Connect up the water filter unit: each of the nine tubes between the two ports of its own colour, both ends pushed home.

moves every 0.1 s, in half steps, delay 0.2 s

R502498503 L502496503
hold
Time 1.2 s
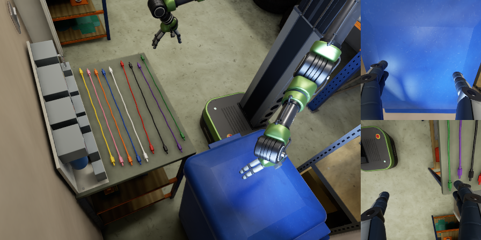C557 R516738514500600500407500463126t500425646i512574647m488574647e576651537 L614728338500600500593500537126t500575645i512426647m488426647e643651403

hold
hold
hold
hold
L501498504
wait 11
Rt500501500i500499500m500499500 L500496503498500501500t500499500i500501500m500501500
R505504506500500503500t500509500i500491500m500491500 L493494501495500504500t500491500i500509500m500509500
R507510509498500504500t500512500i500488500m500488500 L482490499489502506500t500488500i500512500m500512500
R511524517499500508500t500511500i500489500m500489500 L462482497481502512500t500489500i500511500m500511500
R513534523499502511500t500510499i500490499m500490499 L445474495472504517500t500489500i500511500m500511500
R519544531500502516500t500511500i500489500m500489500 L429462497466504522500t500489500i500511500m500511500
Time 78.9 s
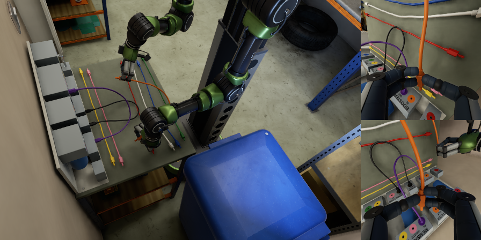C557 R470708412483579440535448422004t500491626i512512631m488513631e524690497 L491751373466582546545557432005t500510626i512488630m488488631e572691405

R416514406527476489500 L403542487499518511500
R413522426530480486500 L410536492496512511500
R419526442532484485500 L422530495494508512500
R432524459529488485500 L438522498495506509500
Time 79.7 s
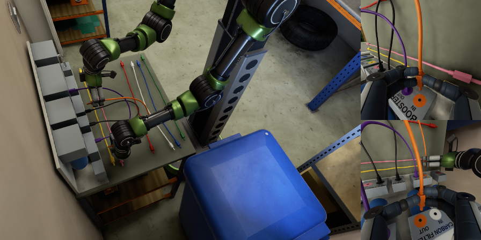C557 R448713388506593464547465419004t500491626i512512631m488513631e500673463 L465762369466579551528560425005t500510626i512488630m488488631e552686395

Lt500486492i500514492m500515491
Lt500486491
hold
hold
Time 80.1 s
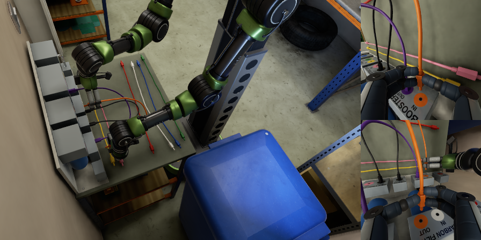C557 R447714387508594466547466419004t500491626i512512631m488513631e499672462 L464763369466579550527559424005t500510626i512488631m488488631e552686395

hold
R501498502
L500498503
hold
hold
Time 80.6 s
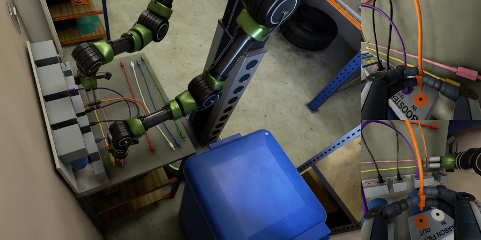C557 R447714387508594466547466419004t500491626i512512631m488513631e499672462 L464763369466579550527559424005t500510626i512488631m488488631e552686395

R500498503
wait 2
R489498499 L489496496
R474496493 L479496489501498502500
R461496490498500501500 L468496482
R459494487 L465498482500498503500
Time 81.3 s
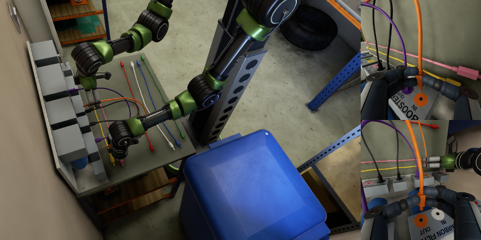C557 R445714387508594466547466419004t500491626i512512631m488513631e498672462 L463763369465579550527560424005t500510626i512488631m488488631e551685394

R466500489 L469500486
R474502490 L477502493
R482502494 L481500495
R485498494 L485498497
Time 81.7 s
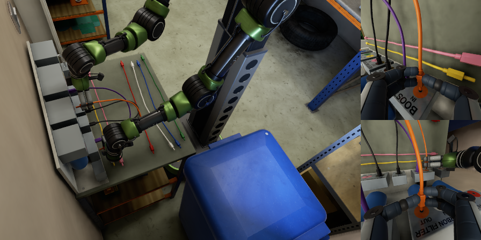C557 R439714384507593465547466419004t500491626i512512631m488513631e494668459 L457763366464579550527560425005t500510626i512488631m488488631e546683391

hold
hold
Lt500484489i500516490m500517489
Lt500482486i500518488m500519487
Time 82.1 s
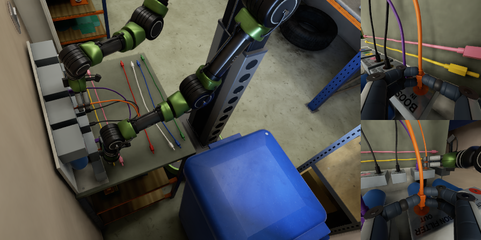C557 R437714383508594465548466419004t500491626i512512631m488513631e493667458 L456763365464579550527560425005t500510626i512488631m488488631e543682390

Lt500480484i500520487m500521486
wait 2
R493496501 L493496498
R489496499 L488496494
R483496495 L484494492
R481494495 L481494492
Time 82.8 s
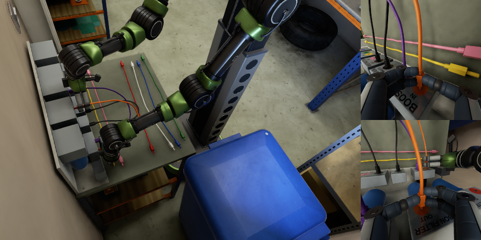C557 R437714383508594465548466419004t500491626i512512631m488513631e492666457 L456763365464579550527560425005t500510626i512489631m488488631e543681390

R479494496 L481494492
R479492496 L480492490
R476492496 L476492489
R474492493 L473492488
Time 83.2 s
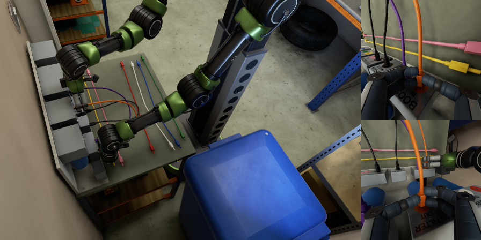C557 R436714383508594466548466419004t500491626i512512631m488513632e491664456 L454763365465579550527560425005t500510626i512489631m488488631e540680389

R474492493 L473492488
R474492493
hold
hold
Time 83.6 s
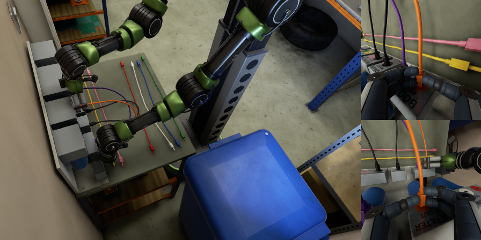C557 R435714382508594466548466419004t500491626i512512631m488513632e490663455 L453763364465579550528560425005t500510626i512489631m488488631e538679388

hold
L479490489
L474488487
hold
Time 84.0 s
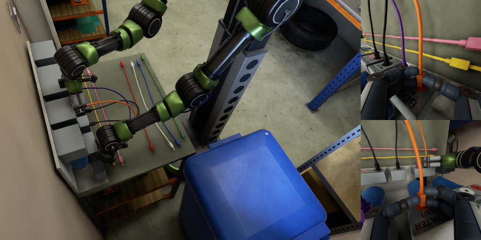C557 R435714382508594466548466419004t500491626i512512632m488513632e490663455 L453763364465579550528560425004t500510626i512489631m488488631e538679388

hold
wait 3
R486492498 L481490492
R492494499 L489492496
R497494502 L497494500
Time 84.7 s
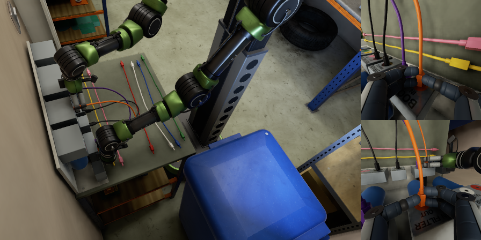C557 R435714382508594466548466419004t500491626i512512632m488513632e490663455 L453763364465579550528560425004t500510626i512489631m488488631e538678388

R502496503 L504496502
hold
hold
R501496504 L502496503
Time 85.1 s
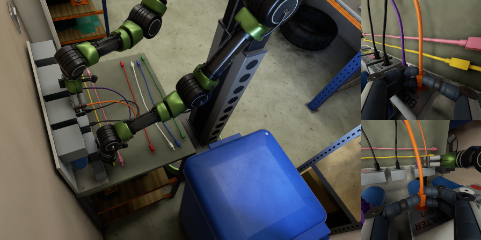C557 R435714382507593465548466419004t500491626i512512631m488513632e491664456 L453763364464579550527560425004t500510626i512489631m488488631e540680389

hold
hold
hold
Rt500517487i500481487m500481487 Lt500482486i500517488m500519487
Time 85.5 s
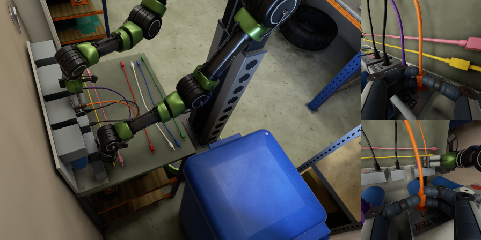C557 R435714382507593465548466419004t500491626i512512631m488513632e491665457 L453763364464579550527560425004t500510626i512489631m488488631e541680389

Rt500508495i500490493m500489493 Lt500491495i500509494m500510493
Rt500496502i500500498m500500498 Lt500503502i500499499m500499498
Rt500492504i500504499m500503499 Lt500507503i500495500m500495499
Rt500491504i500505499m500504499 Lt500508503i500494499m500495499
Rt500492503 Lt500507503i500495500m500495500
Rt500497501i500502500 Lt500503501i500498500m500498500
